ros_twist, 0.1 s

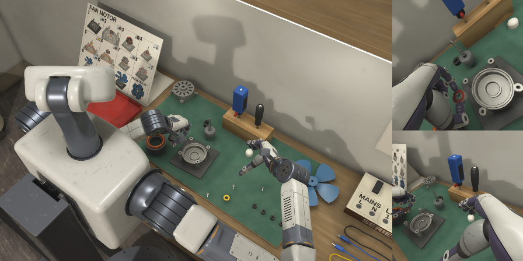R 456 -202 983, -24 66 -71, 94 34 0, 96, tips 15 -12 123, 21 106 124, 4 106 125, -13 107 122, -28 104 102. L 439 66 889, 0 0 -100, -100 1 0, 14, tips 17 -26 107, 18 -66 109, 6 -45 63, -10 -43 56, -22 -42 51. Base. Camera -198 -523 2085, 47 38 -80, 60 -80 -2

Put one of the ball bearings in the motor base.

right_twist: {linear: {x: 0.000, y: 0.000, z: 0.000}, angular: {x: 0.00, y: 0.00, z: 0.00}}
right_gripper: {position: 0.096}
right_thumb: {thumb_x: 0.000, thumb_y: 0.000, thumb_z: 0.000}
right_index: {index_x: 0.000, index_y: 0.000, index_z: 0.000}
right_middle: {middle_x: 0.000, middle_y: 0.000, middle_z: 0.000}
right_ring: {ring_x: 0.000, ring_y: 0.000, ring_z: 0.000}
right_little: {little_x: 0.000, little_y: 0.000, little_z: 0.000}
left_twist: {linear: {x: 0.008, y: -0.130, z: -0.078}, angular: {x: 0.02, y: 0.00, z: 0.18}}
left_gripper: {position: 0.000}
left_thumb: {thumb_x: 0.000, thumb_y: 0.000, thumb_z: 0.000}
left_index: {index_x: 0.000, index_y: 0.000, index_z: 0.000}
left_middle: {middle_x: 0.000, middle_y: 0.000, middle_z: 0.000}
left_ring: {ring_x: 0.000, ring_y: 0.000, ring_z: 0.000}
left_little: {little_x: 0.000, little_y: 0.000, little_z: 0.000}
cmd_vel: {linear: {x: 0.000, y: 0.000}, angular: {z: 0.00}}
